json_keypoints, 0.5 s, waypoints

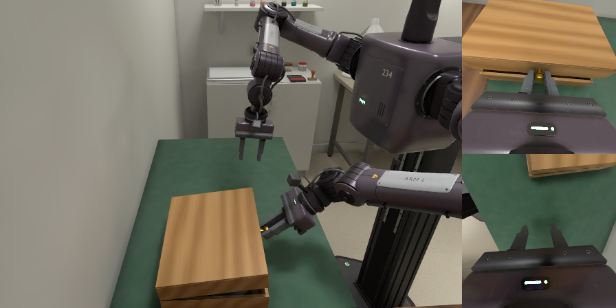R 453 -103 172, 8 -1 -100, 98 -19 9, 46. L 477 155 104, 74 -13 -66, -16 -99 0, 21. Base. Camera 702 734 681, -19 -85 -50, -98 22 1
{"right": {"points": [442.4, -101.1, 291.7, 420.3, -96.7, 169.3, 484.7, -109.0, 175.0]}, "left": {"points": [388.4, 170.1, 182.6, 474.1, 134.7, 103.7, 480.9, 175.5, 103.6]}, "base": [0.0, 0.0, 0.000]}

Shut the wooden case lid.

{"right": {"points": [442.1, -100.6, 292.0, 420.1, -96.2, 169.6, 484.5, -108.6, 175.2]}, "left": {"points": [385.3, 170.5, 164.9, 472.2, 138.5, 86.6, 478.0, 173.5, 86.8]}}
